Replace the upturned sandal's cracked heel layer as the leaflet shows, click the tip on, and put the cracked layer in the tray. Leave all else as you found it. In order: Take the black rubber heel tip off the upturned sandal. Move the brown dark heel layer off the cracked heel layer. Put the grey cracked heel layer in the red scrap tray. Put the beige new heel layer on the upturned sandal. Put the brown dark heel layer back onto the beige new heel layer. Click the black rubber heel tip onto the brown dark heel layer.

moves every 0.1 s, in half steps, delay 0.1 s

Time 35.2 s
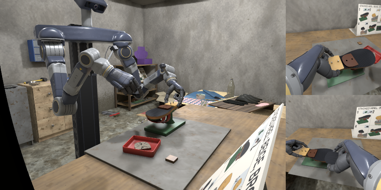C512 R497542449546577545570500429031t514515624i514578625m506545563r490543556l478542551e410562470 L542563483462578449420500560036t515488624i515420626m506455562r490457556l478458551e500566578

Lt500489499i501512499
Lt500496500i500504500
Lt500501500i500499500
Lt500502500i500498500
Lt500503500i500497500
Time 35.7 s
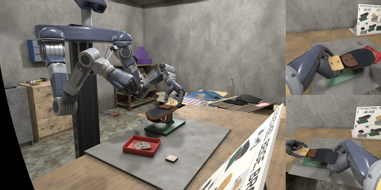C512 R497542449546577545570500429031t514515624i514578625m506545563r490543556l478542551e410562470 L542563484462578449420500560039t514490624i515418626m506455562r490457556l478458551e500566578

Lt500504500i500496500
Lt500508500i500492500m500501505r500502504l500502504
Lm500502507r500501503l500501503
Lm500501508r500502507l501502505
Lt501501500m500500506r500500504
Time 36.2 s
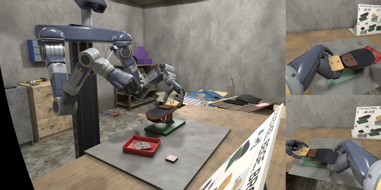C512 R497542449546577545570500429031t514515624i514578625m506545563r490543556l478542551e410562470 L542563484462578449420500560049t514497624i515410626m506457568r490458559l478460554e500566578

Lm500500505r500500504l500500502
Lr500500502l500500502
Lr500500502
Lr500500502
L498498500l500500502
L498496500r500501501
L498492500r500501501l501500501
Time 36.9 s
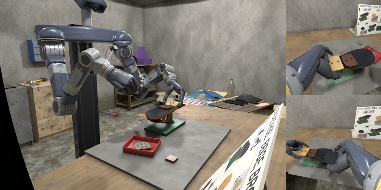C512 R497542449546577545570500429031t514515624i514578625m506545563r490543556l478542551e410562470 L542563483462578449420500560050t515498624i515409626m506457574r490459565l478461558e500566578

L498480500e522490508
L494470498502502500500
L482472484506502494500
L470480466512504490500
L462490456516504488500
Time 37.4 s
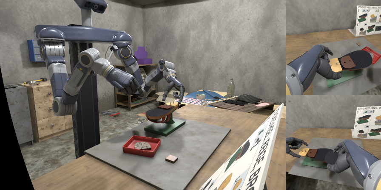C512 R497542449546577545570500429031t514515624i514578625m506545563r490543556l478542551e410562470 L541558482463579451420500560050t515498624i515409626m506457574r490460566l479461559e506563579

L460498454516504488500
L466502462512504490500
L476500476508502492500
L488498488
L494498498502500498500
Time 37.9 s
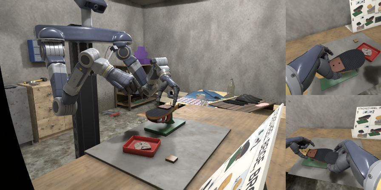C512 R497542449546577545570500429031t514515624i514578625m506545563r490543556l478542551e410562470 L533558472470588463422500563050t515498624i515409626m506457574r490460566l479461559e517559571

hold
hold
L496508500500498500500t500495500i500503500
L496518500500496500500e486508506
L496522502498496500500t500495500i500504500e484510508
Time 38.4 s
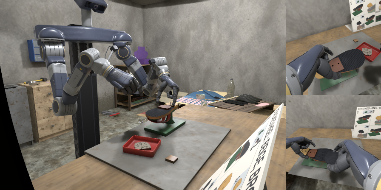C512 R497542449546577545570500429031t514515624i514578625m506545563r490543556l478542551e410562470 L532559471471588463422500562047t515496624i515411626m506457574r490460566l479461559e516559571

L496518502498496500500t500495500i500504500e484512506
L496514502500496500500t500495500e488508500
L498508502t500496500i500504500
Lt500496500i500504500
Lt500497500i500504500
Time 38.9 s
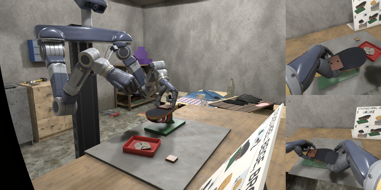C512 R497542449546577545570500429031t514515624i514578625m506545563r490543556l478542551e410562470 L532563471472588462420500560038t515489624i515415626m506457574r490460566l479461559e513561572

Lt500497500i500504500
Lt500497500i500504500
Lt500496500i500504500
Li500504500
L496498502t500496500i500505500
L498484500t500498500i500503500
L500470502t500493499i500508499m500500498r500500498l500500499
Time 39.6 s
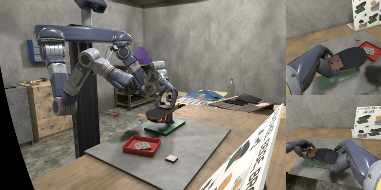C512 R497542449546577545570500429031t514515624i514578625m506545563r490543556l478542551e410563470 L532562471472588462420500560034t515486625i515417626m506457574r490460566l479461559e514561572

L508468514t501487498i501513499m500500497r500500497l500500497
L518474526t501486498i501514499m500500497r500500497
L530484538500502500500t501484498i502515499m500500497r500500497l501500497
L536494544m500500497r500500497
L534500540498502500500i501515498m500500497r500500497l501499498e492498528
